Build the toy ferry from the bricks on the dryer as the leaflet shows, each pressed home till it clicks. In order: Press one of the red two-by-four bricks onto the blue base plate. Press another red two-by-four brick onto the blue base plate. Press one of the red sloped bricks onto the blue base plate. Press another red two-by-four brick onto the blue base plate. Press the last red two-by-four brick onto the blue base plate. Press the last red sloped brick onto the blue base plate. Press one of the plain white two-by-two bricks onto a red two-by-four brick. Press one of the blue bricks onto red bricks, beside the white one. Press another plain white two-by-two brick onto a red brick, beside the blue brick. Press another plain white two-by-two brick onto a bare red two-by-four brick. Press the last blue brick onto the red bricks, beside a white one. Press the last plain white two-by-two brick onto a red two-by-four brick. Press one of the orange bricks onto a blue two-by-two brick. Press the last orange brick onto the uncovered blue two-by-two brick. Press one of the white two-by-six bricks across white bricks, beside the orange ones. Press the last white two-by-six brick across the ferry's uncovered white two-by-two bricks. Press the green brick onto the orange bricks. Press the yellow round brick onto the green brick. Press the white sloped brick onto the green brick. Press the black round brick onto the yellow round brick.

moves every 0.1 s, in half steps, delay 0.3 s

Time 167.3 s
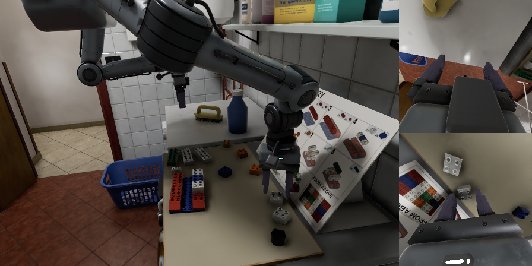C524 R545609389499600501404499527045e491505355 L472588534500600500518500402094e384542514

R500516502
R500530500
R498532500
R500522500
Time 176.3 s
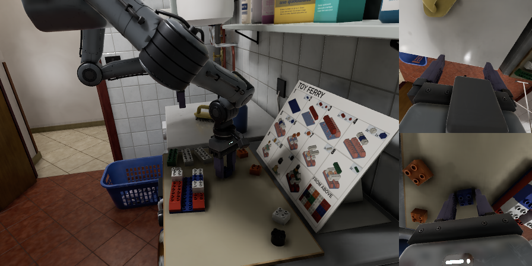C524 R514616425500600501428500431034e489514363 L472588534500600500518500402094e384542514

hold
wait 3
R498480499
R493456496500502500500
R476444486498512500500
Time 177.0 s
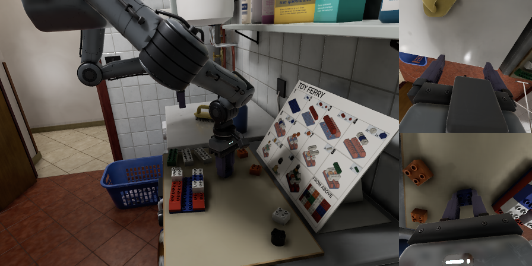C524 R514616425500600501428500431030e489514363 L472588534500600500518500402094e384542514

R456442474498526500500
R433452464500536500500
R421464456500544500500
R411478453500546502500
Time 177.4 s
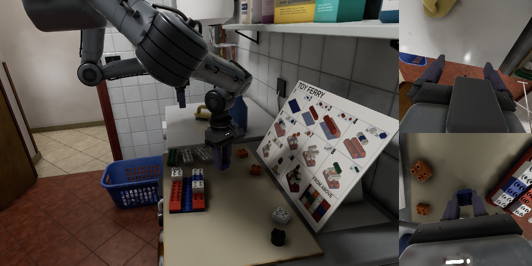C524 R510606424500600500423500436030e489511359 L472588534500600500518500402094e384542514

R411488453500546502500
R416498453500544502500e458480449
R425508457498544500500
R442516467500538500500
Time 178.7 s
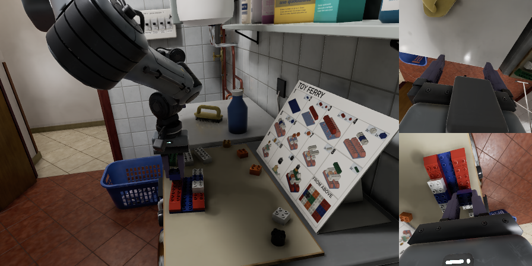C524 R476602405500600500400500498030e469505335 L472588534500600500518500402094e384542514

R501518504
R500514502
R500510500
R498508500
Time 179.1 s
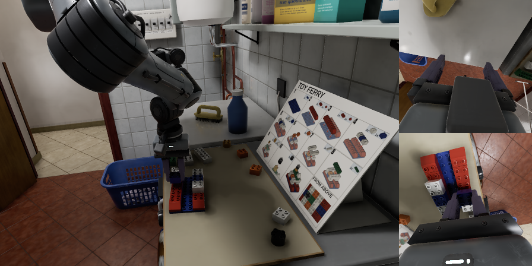C524 R476606406500600500400500498030e469507336 L472588534500600500518500402094e384542514

R499508502
hold
R500502500
hold
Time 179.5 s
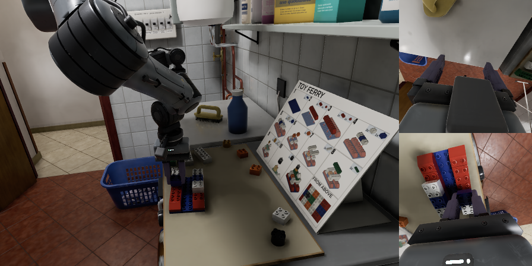C524 R476608406500600500400500498030e468508336 L472588534500600500518500402094e384542514

hold
R500512500
R500520500
R500518500
R500518500
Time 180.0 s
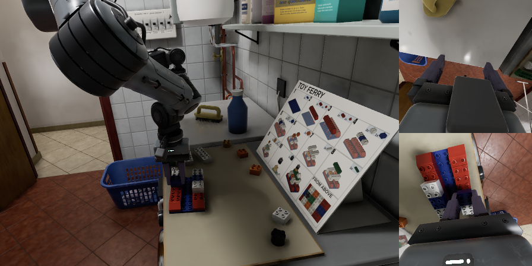C524 R476609406500600500400500498030e468508337 L472588534500600500518500402094e384542514

R500510500
R500502500500500500510
R500500500500500500509
hold
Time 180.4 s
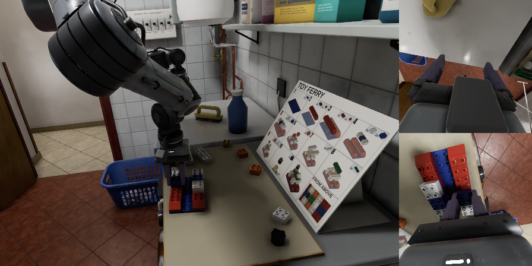C524 R476609406500600501400500498030e468508336 L472589533500600500518500402094e384542514

hold
R500498500
hold
hold
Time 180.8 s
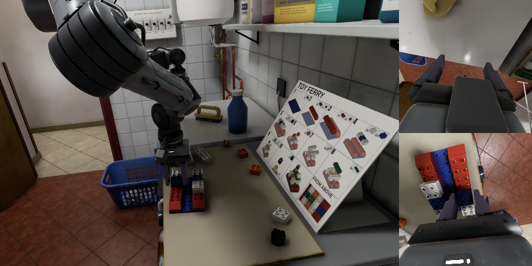C524 R476609406500600501400500498040e468508336 L472588534500600500518500402094e384542514

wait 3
R500474500
R505450497500500500506
R528454487500492500500
R552470476500484500500
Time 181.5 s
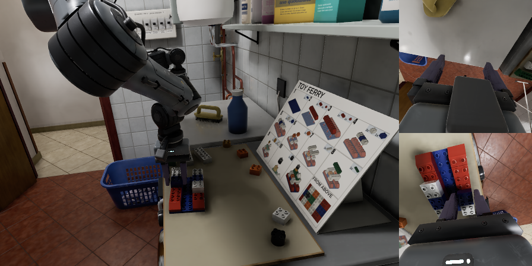C524 R476608406500600501400500498039e468507336 L472588534500600500518500402094e384542514

R572484467500478500500
R587494459500474500500
R590500456500472500500
R592502456500474500500
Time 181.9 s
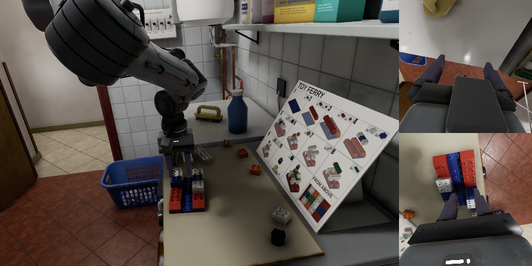C524 R481600403500600501400500492045e470503334 L472588534500600500518500402094e384542514

R590506456500474500500
R592508458500472500500
R590510458500472498500
R590514456500472498500
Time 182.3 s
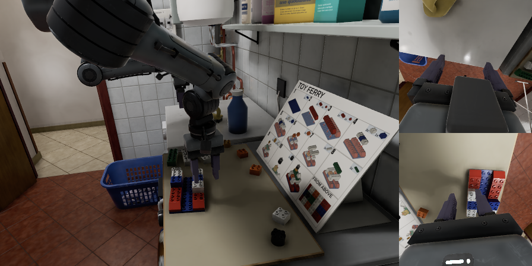C524 R503600392499600501405500470045e474497333 L472588534500600500518500402094e384542514

R590518456500472500500
R589518459500474500500e537500530
R581520463500474498500
R574522465500472498500
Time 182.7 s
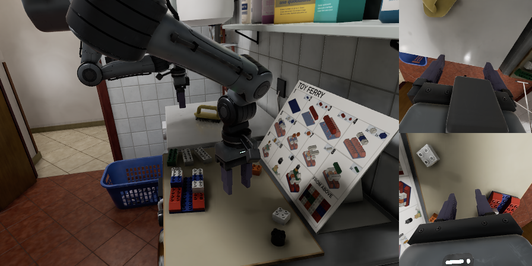C524 R520602384499600501412500453045e477497335 L472588534500600500518500402094e384542514

R555524473500476500500
R541522481500482498500
R522514488
hold
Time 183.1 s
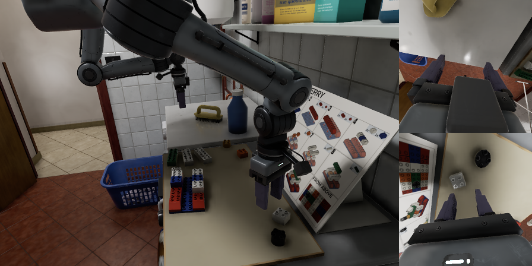C524 R538607375499600501424500435045e485498342 L472588534500600500518500402094e384542514

hold
hold
R500516502
R500530502
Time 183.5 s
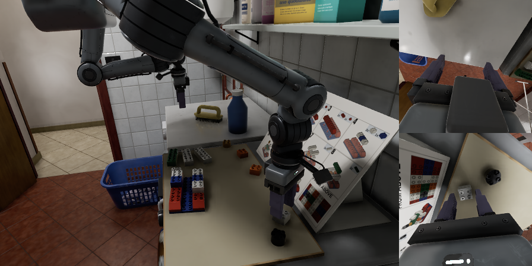C524 R544610372500600501429500430045e488499346 L472588534500600500518500402094e384542514

R499530502
R500522500
R500512498
hold
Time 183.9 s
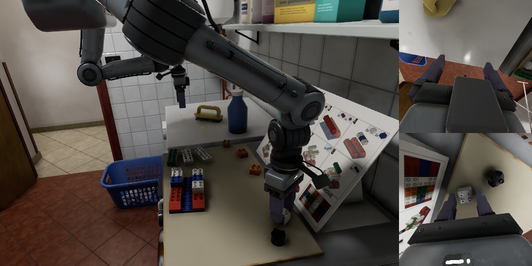C524 R544614373500600501429500430045e488502348 L472588534500600500518500402094e384542514

hold
R500500500500500500460
R500500502500500500460
R500500502500500500460
hold
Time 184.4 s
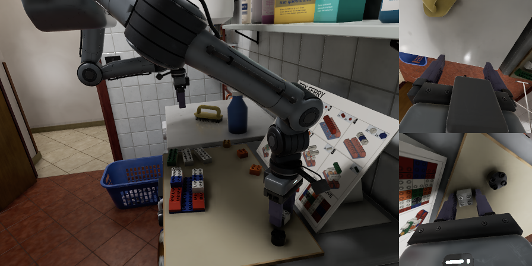C524 R544616372500600500429500430045e488502349 L472588534500600500518500402094e384542514

R500498500500500500468
hold
hold
hold
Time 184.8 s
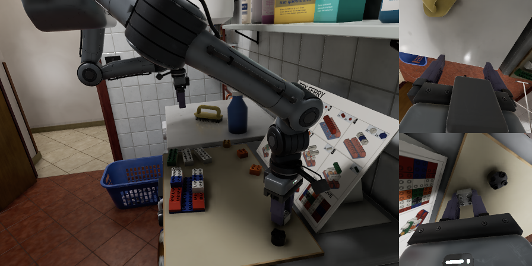C524 R544616372500600500429500430030e489502349 L472588534500600500518500402094e384542514

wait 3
R494480501
R485460504
R462454512500508500500
R434458523500518502500
R415468530500526502500
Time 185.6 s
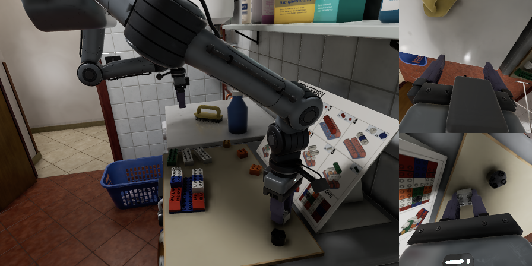C524 R543613373500600500429501430030e487500346 L472588534500600500518500402094e384542514

R405474533500530502500
R402480536500532500500
R400486536500532500500
R398490537500532502500
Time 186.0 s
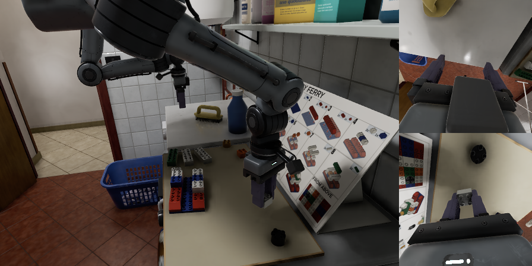C524 R528604378500600500419500441030e479496336 L472588534500600500518500402094e384542514

R398492537500532502500
R400494536500532500500
R400498536500532500500
R405502533500532502500e484508496
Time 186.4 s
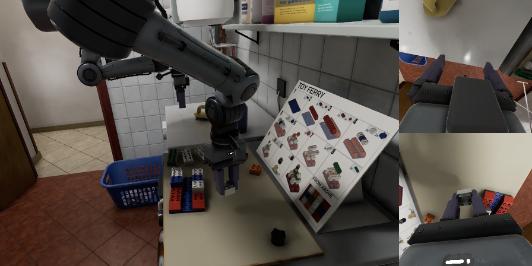C524 R508601385500600500409500460030e473495331 L472588534500600500518500402094e384542514

R415506530500530502500e487512499
R434508523500526500500e488514501
R449508517500520500500
R474506511
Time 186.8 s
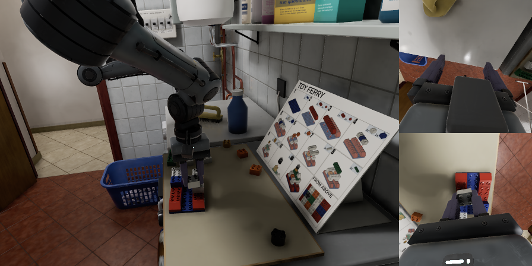C524 R485601394500600500401500486030e467497329 L472588534500600500518500402094e384542514

R493502504
hold
R501500498500502500500
R500500500
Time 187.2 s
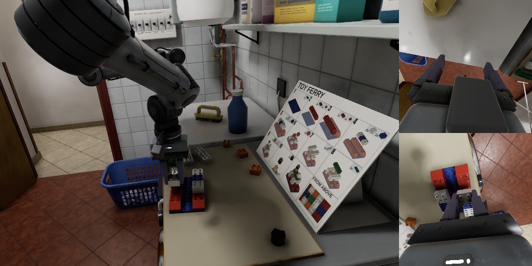C524 R476602398500600500400500498030e466499330 L472588534500600500518500402094e384542514

hold
R500502500
R500512500
R500520500
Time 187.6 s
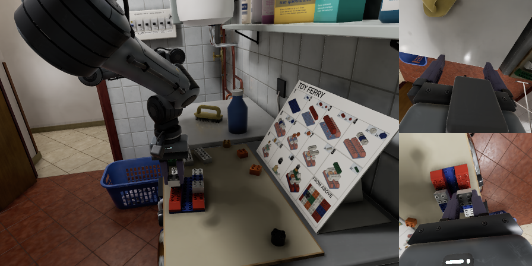C524 R476602398500600500400500498030e465499330 L472588534500600500518500402094e384542514

R500520502
R500518502
R500514502
R500510502
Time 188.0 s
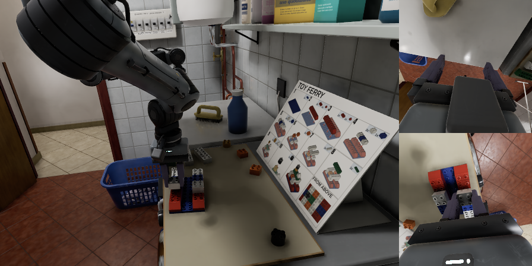C524 R476605398500600500400500498030e465500330 L472588534500600500518500402094e384542514

R500508500
R500508500
hold
hold
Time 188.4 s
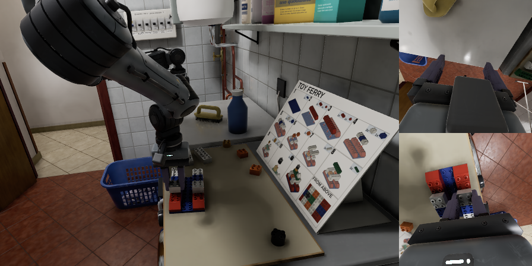C524 R476608398500600500400500498030e465502331 L472588534500600500518500402094e384542514

hold
R500512500
R500522500
R500524500
hold
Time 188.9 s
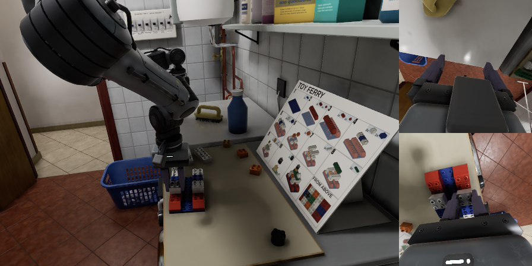C524 R476608398500600500400500498030e465502331 L472588534500600500518500402094e384542514

R500516500
R500508500498502500510
R500506500498502500509
hold
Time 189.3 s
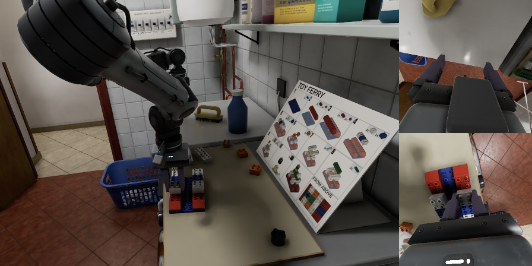C524 R476608398500600501400500498030e465502331 L472589533500600500518500402094e384542514

hold
hold
hold
hold
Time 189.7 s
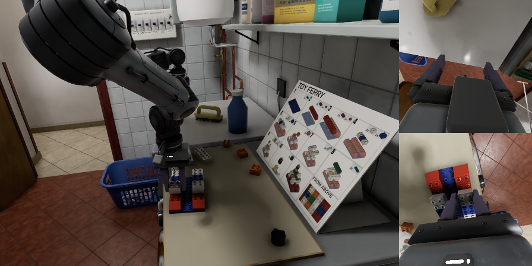C524 R476609398500600500400500499040e465502331 L472588534500600500518500402094e384542514

hold
hold
R498492500
R496486501
R498494499
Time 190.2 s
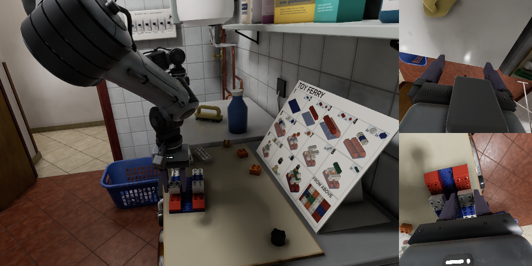C524 R476609398500600500400500499039e465503331 L472588534500600500518500402094e384542514

R500504500
hold
hold
R498500500500500500461
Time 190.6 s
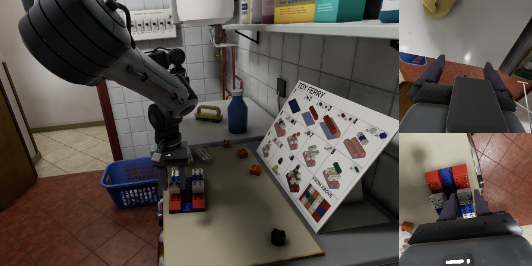C524 R475608398500600500400500499039e465502331 L472588534500600500518500402094e384542514

hold
R500500500
hold
hold
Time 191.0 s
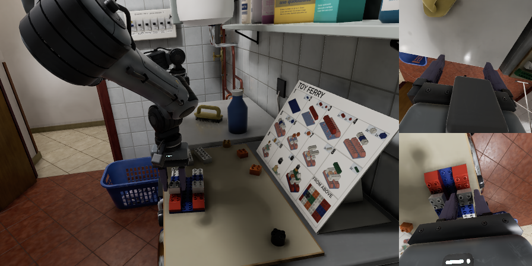C524 R475608398500600500400500499039e465502331 L472588534500600500518500402094e384542514

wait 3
R502500501
R504498501
R502500501
hold
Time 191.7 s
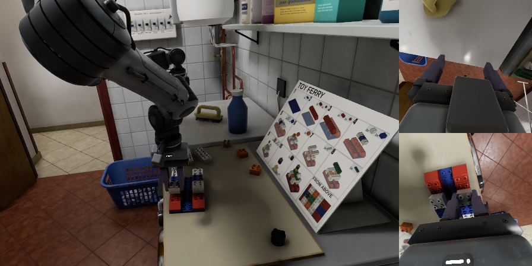C524 R476608398500600500400500499030e465502331 L472588534500600500518500402094e384542514

R500504500
R500504500
hold
hold
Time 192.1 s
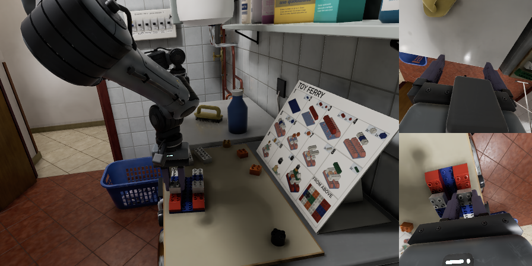C524 R476608398500600500400500499030e465502331 L472588534500600500518500402094e384542514

R500512500
R500520500
R500518500500500500500
R500518500
R500510500
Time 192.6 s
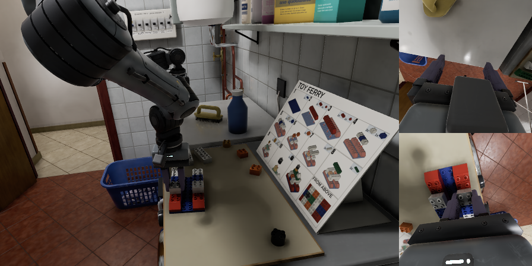C524 R476609398500600500400500499030e465503331 L472588534500600500518500402094e384542514

R500500500502500500510
R500498500502500500509
hold
hold
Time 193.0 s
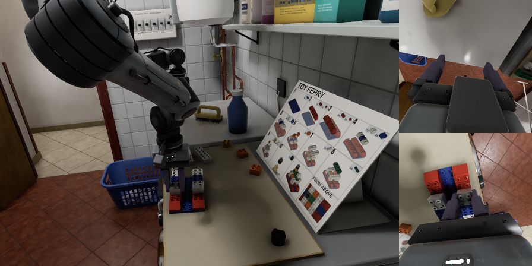C524 R476609398499600499400499498030e465503332 L472589534500600500518500402094e384542514

hold
hold
hold
hold
